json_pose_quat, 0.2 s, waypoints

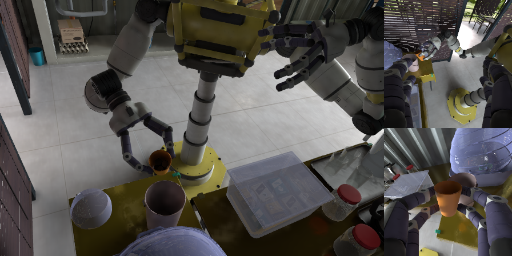R 743 -113 219, 50 73 -47, 69 -66 -30, 65, tips 29 -44 234, 29 46 234, -29 40 234, -29 -39 234. L 442 202 538, 13 -86 -49, -96 -23 15, 202, tips 29 117 235, 29 -117 234, -29 -117 234, -29 117 234. Camera 1330 -10 932, -74 -2 -67, -15 98 15
{"right": {"position": [0.743, -0.113, 0.219], "rotation": [0.315, -0.817, -0.264, -0.406], "gripper": 0.065, "thumb": [0.029, -0.044, 0.234], "index": [0.029, 0.046, 0.234], "middle": [-0.029, 0.040, 0.234], "ring": [-0.029, -0.039, 0.234]}, "left": {"position": [0.442, 0.202, 0.538], "rotation": [0.361, 0.701, -0.504, 0.354], "gripper": 0.202, "thumb": [0.029, 0.117, 0.235], "index": [0.029, -0.117, 0.234], "middle": [-0.029, -0.117, 0.234], "ring": [-0.029, 0.117, 0.234]}}

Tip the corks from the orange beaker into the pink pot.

{"right": {"position": [0.753, -0.098, 0.230], "rotation": [0.365, -0.824, -0.286, -0.327], "gripper": 0.050, "thumb": [0.029, -0.037, 0.232], "index": [0.029, 0.035, 0.232], "middle": [-0.029, 0.029, 0.232], "ring": [-0.029, -0.028, 0.231]}, "left": {"rotation": [0.361, 0.700, -0.504, 0.354]}}
